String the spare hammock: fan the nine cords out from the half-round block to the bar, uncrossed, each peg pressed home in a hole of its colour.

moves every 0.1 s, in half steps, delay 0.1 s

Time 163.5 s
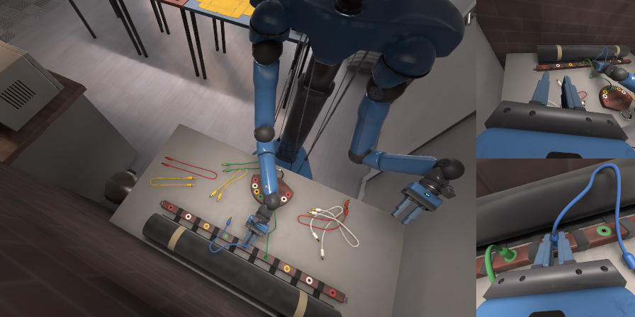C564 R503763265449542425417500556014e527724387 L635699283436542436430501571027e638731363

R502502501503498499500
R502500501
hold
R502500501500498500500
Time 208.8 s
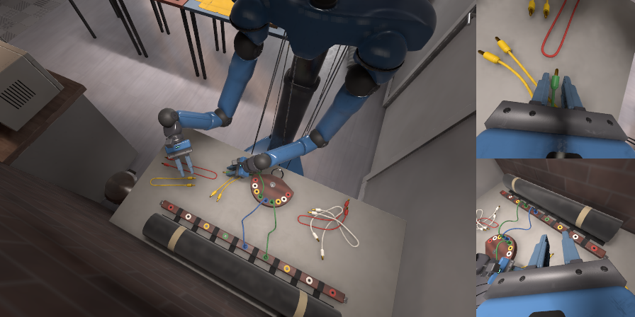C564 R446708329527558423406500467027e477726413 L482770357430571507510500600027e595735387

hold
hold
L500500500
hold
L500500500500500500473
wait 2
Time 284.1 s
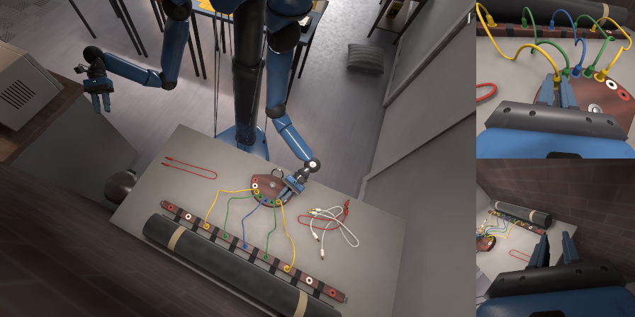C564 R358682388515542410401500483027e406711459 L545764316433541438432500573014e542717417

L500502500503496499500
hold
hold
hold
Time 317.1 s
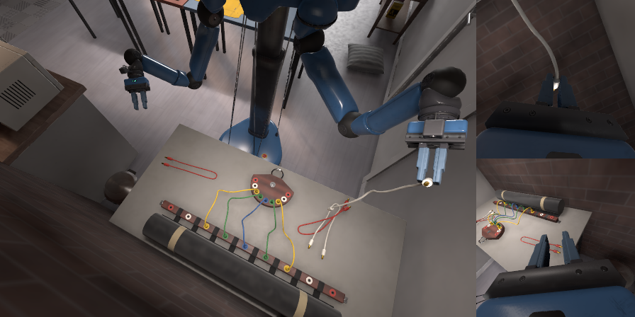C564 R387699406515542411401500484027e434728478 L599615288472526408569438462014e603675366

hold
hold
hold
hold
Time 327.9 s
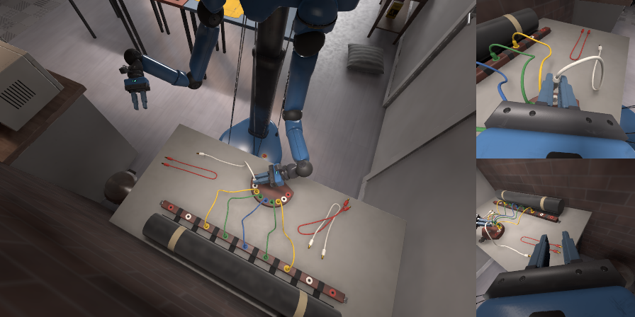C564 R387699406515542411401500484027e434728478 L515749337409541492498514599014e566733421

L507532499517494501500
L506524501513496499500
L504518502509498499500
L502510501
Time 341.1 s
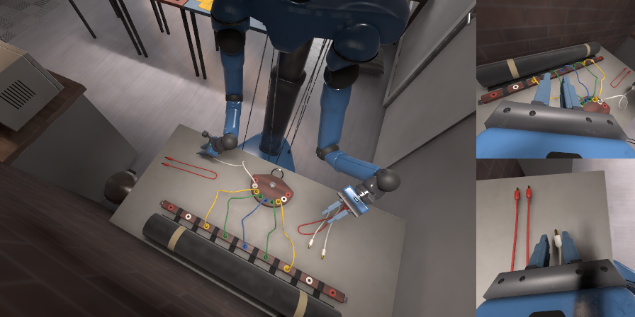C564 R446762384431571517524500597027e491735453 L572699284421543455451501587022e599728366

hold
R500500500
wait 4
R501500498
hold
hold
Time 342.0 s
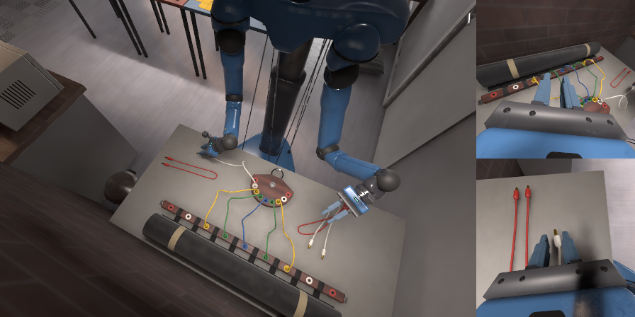C564 R446763384431571517525500597027e491735453 L573699284421543455451501587022e599728366

hold
R497508501500494500500
R495518502500490500500
R494522504500490500500
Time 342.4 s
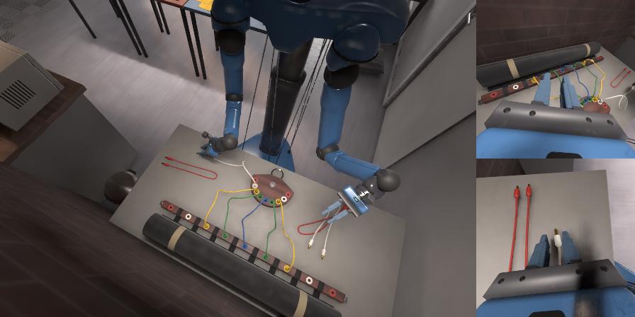C564 R446764384431571515522500598027e491735454 L573699284421543455451501587022e599728366

R495520502501492498500
R497522501
R500526500
R500520500
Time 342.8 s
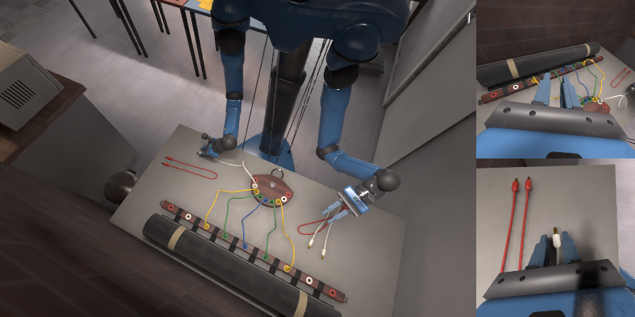C564 R445769385431571513517499598027e491735457 L572699284421543455451501587022e599728366

R500512500
hold
hold
hold
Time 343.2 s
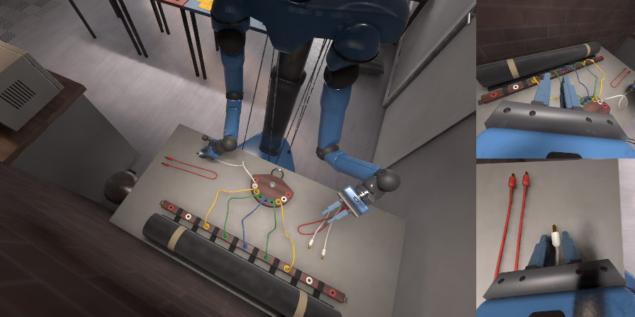C564 R445772385431571513517500598027e491735457 L573699284421543455451501587022e599728366

R500500500500500500473
hold
hold
R500498500
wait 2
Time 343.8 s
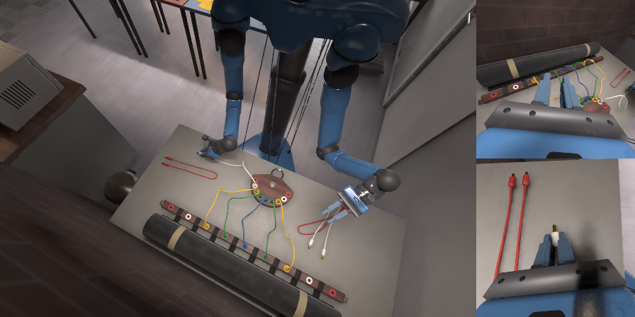C564 R445772385431571513517500598015e491735457 L573699284421543455451501587022e599728366

hold
hold
R499480487490502498500
R496462468480504496500
R494456447471506486500
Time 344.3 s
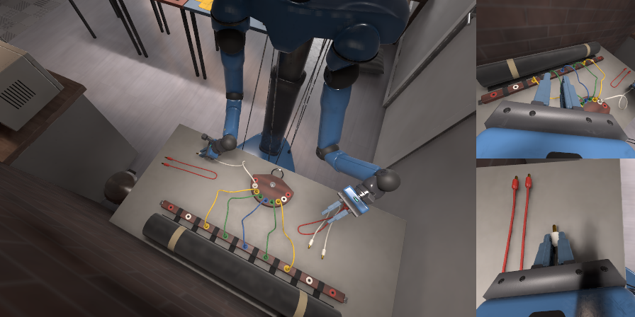C564 R445769383432572509518505598014e491735457 L572699284421543455451501587022e599728366

R489456430463506475500
R480454409457506468500
R477452392456506466500
R474454382460504467500
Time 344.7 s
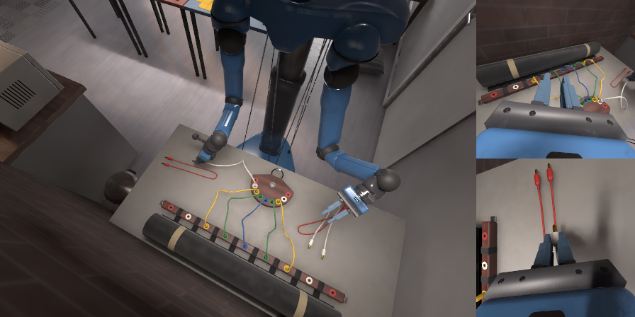C564 R442759365447584490527528592014e491735447 L573699284421543455451501587022e599728366

R472458379463500469500
R472460377466496468500
R476466379469494465500
R479472376474494460500
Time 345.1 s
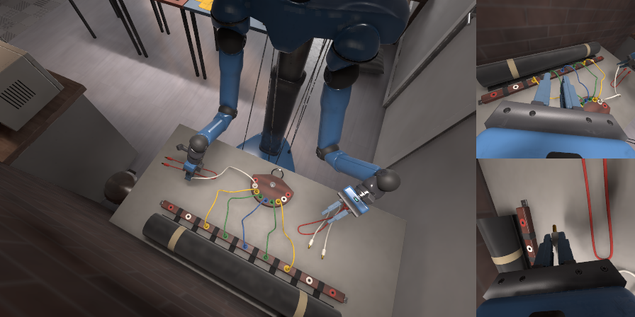C564 R436749338470589466535544583014e483733427 L573699284421543455451501587022e599728366

R484480375476494455500
R489490384480494450500
R496500398484494445500
R503506418489498445500
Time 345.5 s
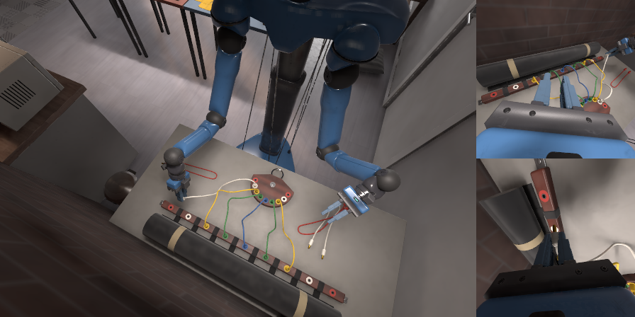C564 R432746312503587451548542577014e469724408 L572699284421543455451501587022e599728366

R505514437493502445500
R508522456498506445500
R509528469504508445500
R511532485506510455500
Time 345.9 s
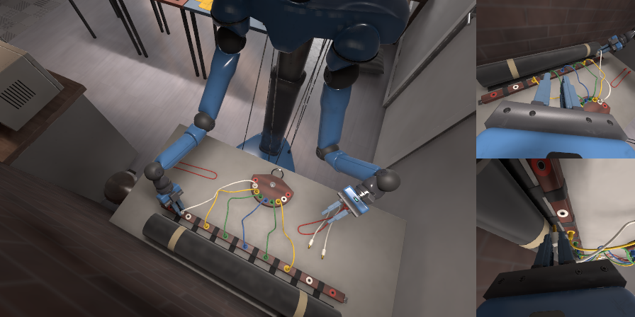C564 R433749299537576447563521574014e457713397 L572699284421543455451501587022e599728366

R509534499510508467500
R510532507509504480500
R509524508508502491500
R508516508
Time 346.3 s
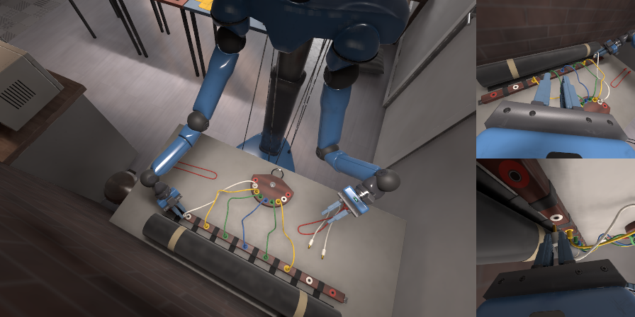C564 R435756298551570449569502572014e452706393 L572699284421543455451501587022e599728366

R503508503503500499500
hold
hold
hold
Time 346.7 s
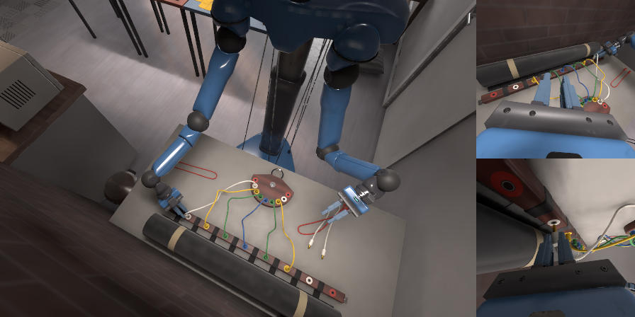C564 R435757299551570451570500572014e452706392 L573699284421543455451501587022e599728366

hold
hold
hold
hold
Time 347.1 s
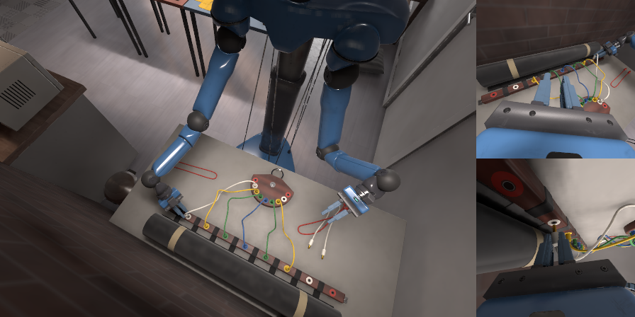C564 R435757299551570451570500572014e452706392 L573699284421543455451501587022e599728366

hold
R502504501
R502508501
R502510501
R500508500
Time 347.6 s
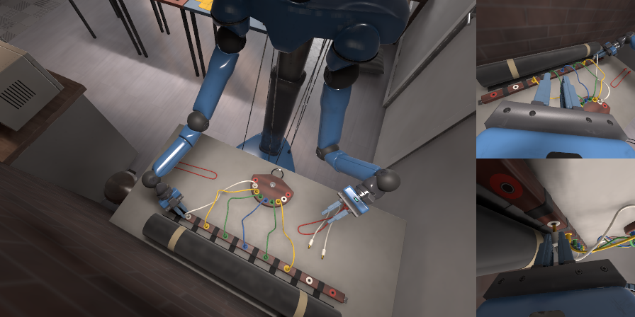C564 R436758299551570451570500572014e452706392 L572699284421543455451501587022e599728366

R500508500
R500506500
R499504502
hold
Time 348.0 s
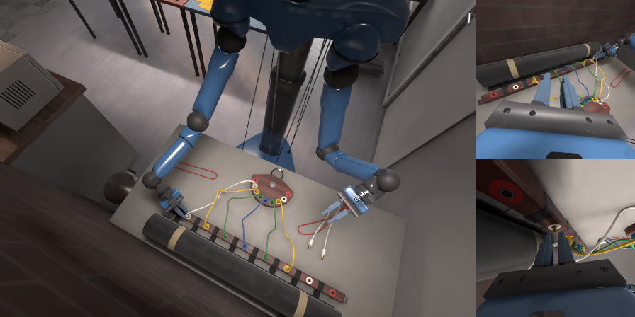C564 R436760299551570450570500572014e451705392 L572699284421543455451501587022e599728366

hold
R500514500502494501500
R500526500502492501500
R499532502501508503500
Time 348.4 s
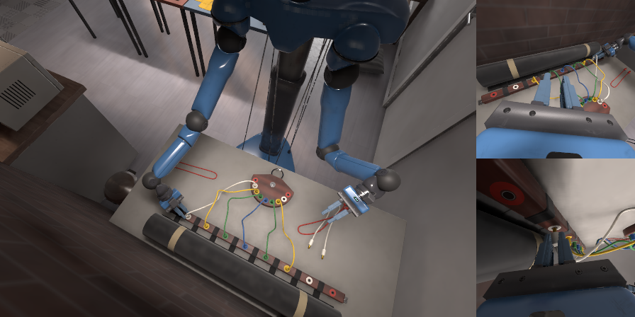C564 R436761299553570452568500574014e450704391 L573699285421542455451501587022e599728366

R499530502503522503500
R499534502505506504500
R499534502507484505500
R499532502507492503500
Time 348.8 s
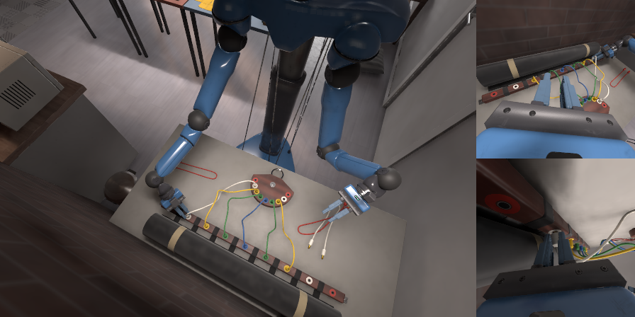C564 R436763299550570449571501571015e452706392 L573699285421542455451501587022e599728366

R499528502506510502500
R499516502504508502500
R500502500500498500500
R500500500500496500500
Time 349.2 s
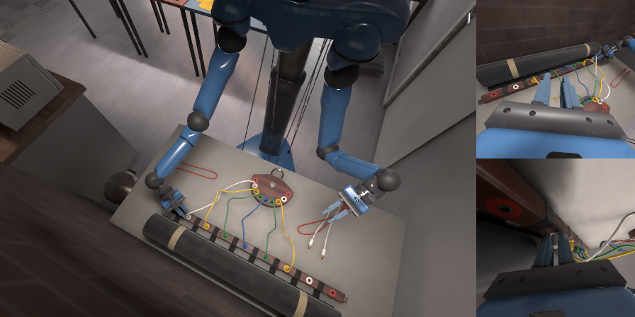C564 R436764299550570450571500570014e451705392 L573699285421542455451501587022e599728366

R500498500
hold
hold
R500498500500498500510
R500498500500498500507
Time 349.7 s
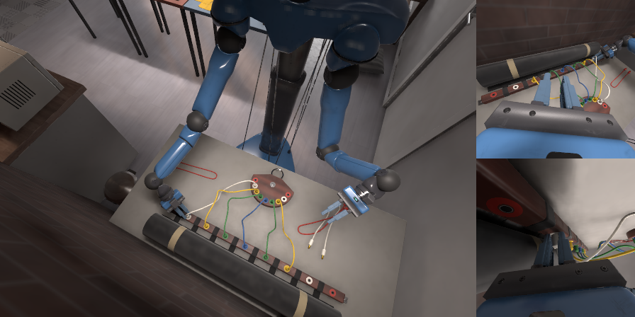C564 R436764299551570450570500571014e451705392 L572699284421543455451501587022e599728366

R499498502500500500500
hold
hold
hold
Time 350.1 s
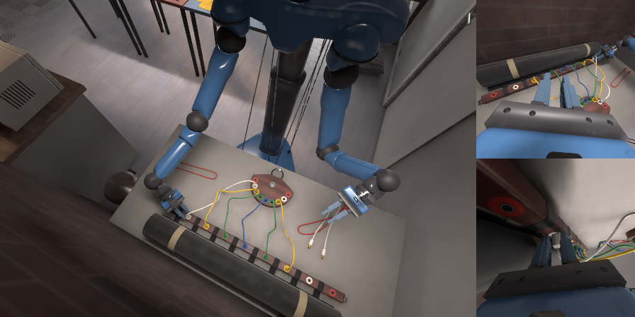C564 R436764299551570451570500572021e451705391 L572699284421543455451501587022e599728366

hold
hold
R503488497
R510466491
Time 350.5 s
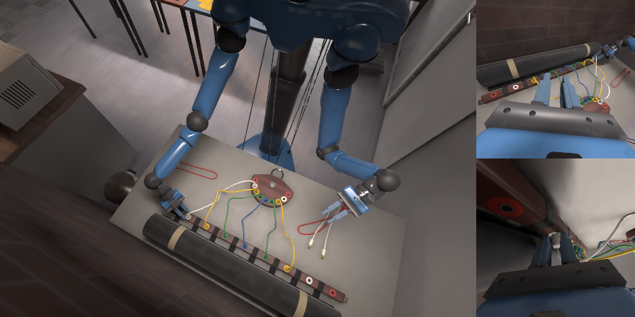C564 R436764299551570451570500572021e451705391 L572699284421543455451501587022e599728366

R514460488
R510472491
R506486496
hold
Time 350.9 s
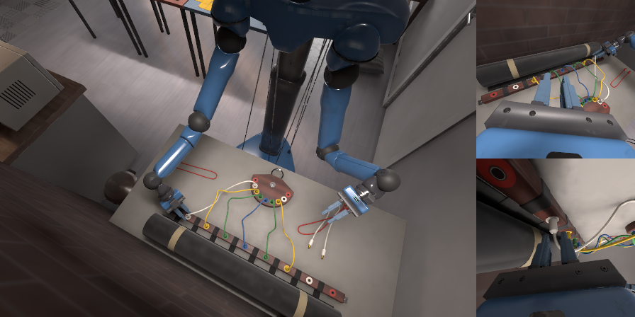C564 R438757297551571451570500572021e453706391 L573699284421543455451501587022e599728366

hold
hold
hold
hold
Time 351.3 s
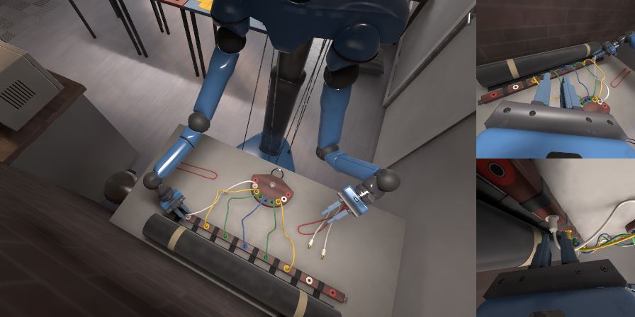C564 R438757297551570451570500572021e453706391 L572699284421543455451501587022e599728366

hold
R500500500500500500479
hold
hold
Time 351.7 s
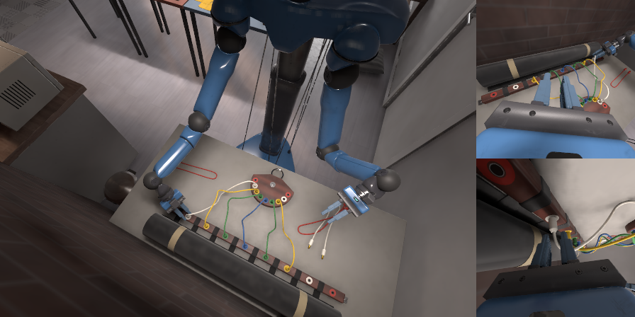C564 R438757297551570451570500572021e453706391 L572699284421543455451501587022e599728366

hold
hold
hold
hold
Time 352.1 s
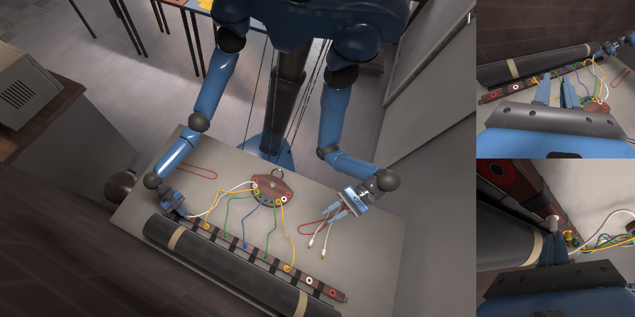C564 R438757297551570451570500572005e453706391 L572699284421543455451501587022e599728366

hold
hold
hold
hold
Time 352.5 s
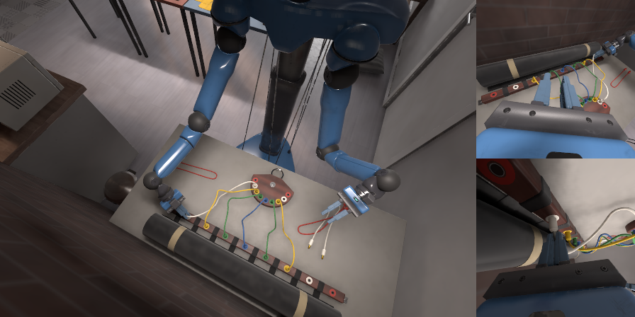C564 R438757297551570451570500572005e453706391 L572699284421543455451501587022e599728366

R500508500
R500516500
R499522502
R499530502
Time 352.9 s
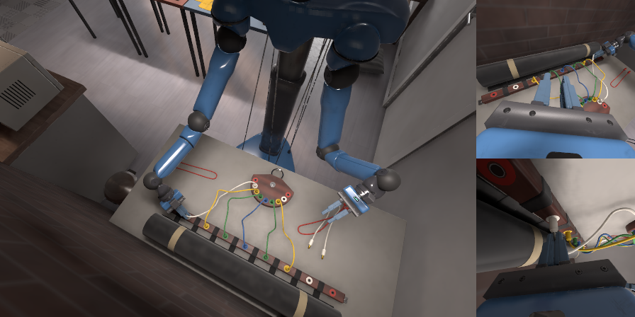C564 R438757297551570450570501572005e452705391 L573699285421542455451501587022e599728366

R499536502
R502538501
hold
R501536503
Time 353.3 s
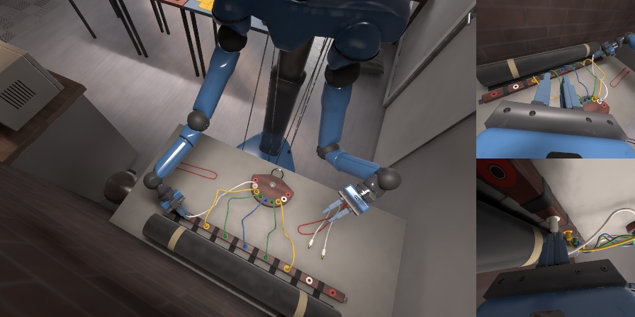C564 R438757297551569449570501572005e452704390 L573699285421542455451501587022e599728366

R501524503
R502510501
R502508501
hold
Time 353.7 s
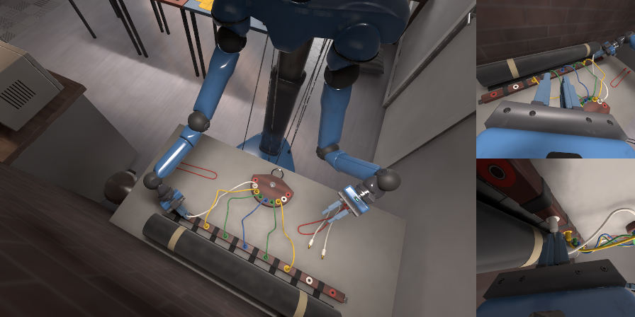C564 R438757297551570450570500572005e452705391 L573699284421542455451501587022e599728366

hold
hold
R500508500
hold
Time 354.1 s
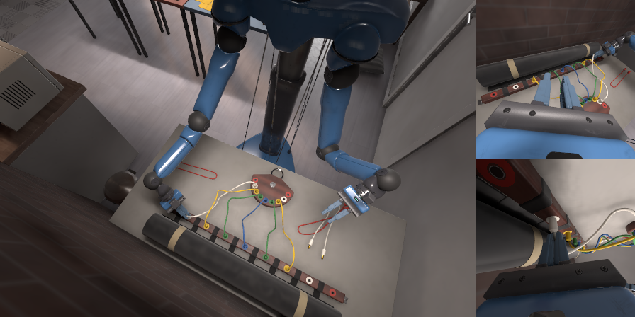C564 R438757297551570450570500572005e452705391 L573699285421542455451501587022e599728366

R500508500502500501522
hold
hold
hold
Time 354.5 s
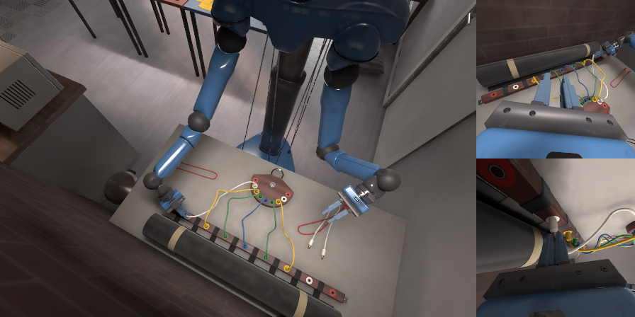C564 R438757297551570450570500572012e452705391 L573699285421542455451501587022e599728366

hold
hold
R498496504
R488484512
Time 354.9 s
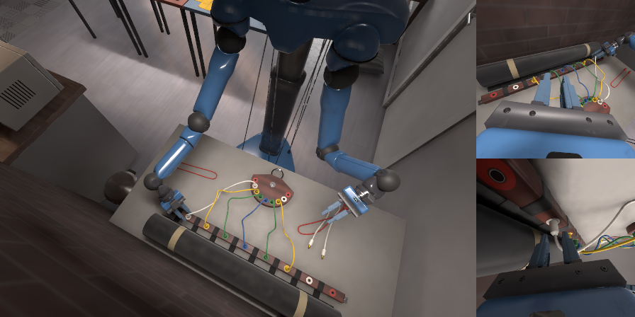C564 R438758297551571451570500572027e453705391 L572699284421543455451501587022e599728366

R476470525
R463456536
R454444546
R459430539506494511500
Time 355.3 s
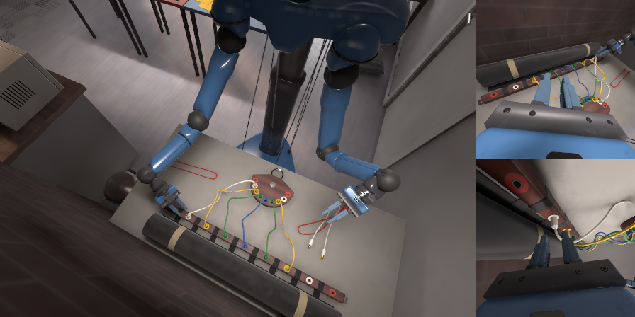C564 R431751303551571451570500572027e451707395 L573699284421543455451501587022e599728366

R474422524513486525500
R496422498518480534500
R514428478522476540500
R526432465523476543500
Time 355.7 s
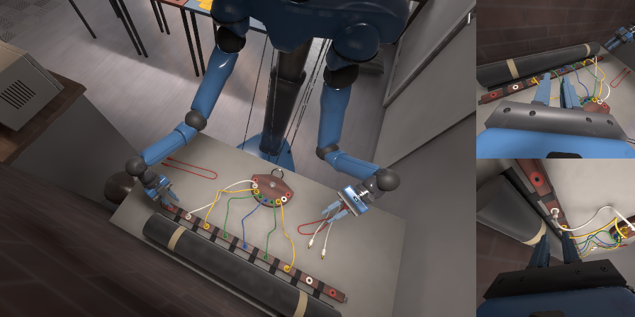C564 R427734306540584463561506579027e449704392 L572699285421543455451501587022e599728366

R529434463524476545500
R527438464524476545500
R524442465523476543500
R518454473518480534500
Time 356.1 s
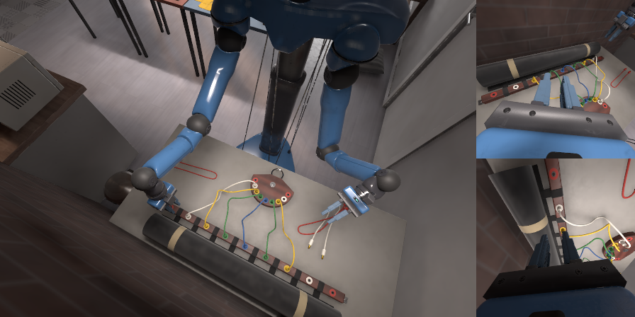C564 R433721298513598485543508590027e456691377 L573699284421543455451501587022e599728366

R512468483514484528500
R505486493
R501496498502498505500
hold
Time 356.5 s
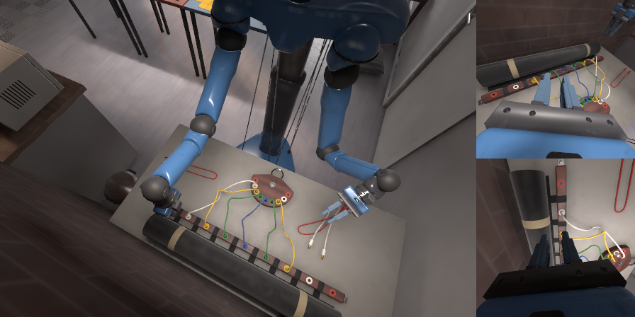C564 R435715295498600495533506594027e462682369 L573699284421543455451501587022e599728366

R499500502
hold
hold
R500510500e498510499 L500510500e500510500
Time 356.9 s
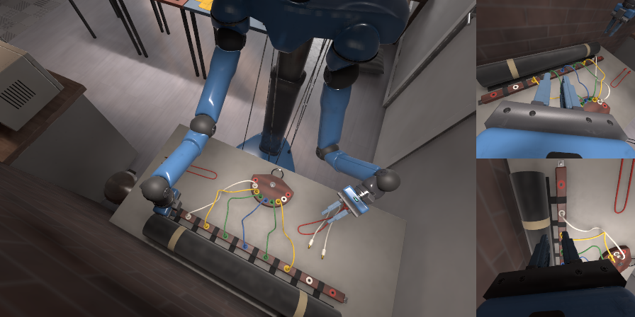C564 R435715295498600495533506594027e462682369 L572699284421543455451501587022e599728366

R500526500e500526500 L500526500e500526500
R500540500e499540502 L500540500e499538502
R500548500e499544502 L500548500e498542506
R500546500e499542502 L500546500e498542504
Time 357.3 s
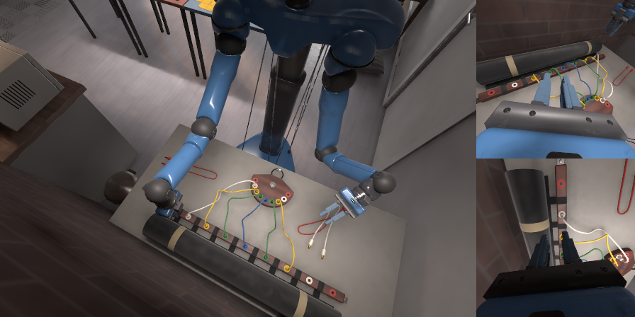C564 R435722295498600495533506594027e462687369 L573706284421543455451501587022e599733367

R500542500e500540500 L499542502e499540502
R500534500e498538499 L501534503e501538498
R500522500e499532497 L502522501e504534491
L500508500
